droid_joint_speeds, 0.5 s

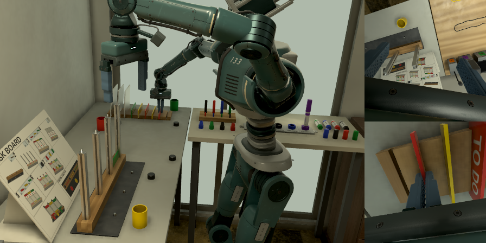R joints 76 84 -125 52 -56 52 -118, 259 -718 38, 0 0 -100, 96 -26 0, 4. L joints 142 41 -133 68 -54 101 151, 496 354 489, 0 0 -100, 70 71 0, 110. Torso joints 488. Base. Camera 538 1232 763, -19 -91 -37, -98 19 3

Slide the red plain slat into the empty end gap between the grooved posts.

[0.36, 0.49, 0.43, 0.78, -0.90, 0.44, 0.62, 1.00, 0.00, 0.00, 0.00, 0.00, 0.00, 0.00, 0.00, 0.00, 0.000, 0.000, 0.000, 0.000]
